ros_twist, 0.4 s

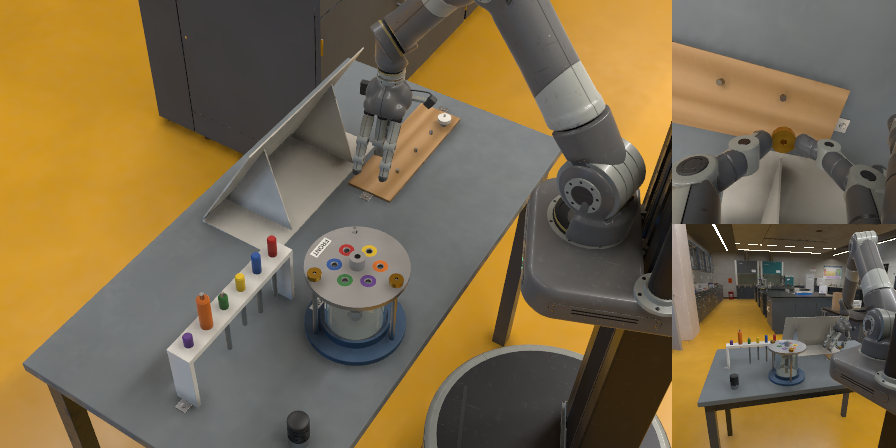R 475 -318 87, 1 4 -100, 17 99 4, 22, tips 0 -24 176, 30 108 170, 0 21 178, -30 105 172. Base. Camera 291 1197 1431, 13 -67 -73, -98 -19 0

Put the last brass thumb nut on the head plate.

twist: {linear: {x: 0.001, y: 0.243, z: 0.119}, angular: {x: -0.01, y: -0.01, z: 0.88}}
gripper: {position: 0.007}
thumb: {thumb_x: 0.000, thumb_y: 0.000, thumb_z: 0.000}
index: {index_x: 0.000, index_y: -0.015, index_z: 0.008}
middle: {middle_x: 0.000, middle_y: 0.000, middle_z: 0.000}
ring: {ring_x: 0.000, ring_y: -0.006, ring_z: 0.001}
cmd_vel: {linear: {x: 0.000, y: 0.000}, angular: {z: 0.000}}
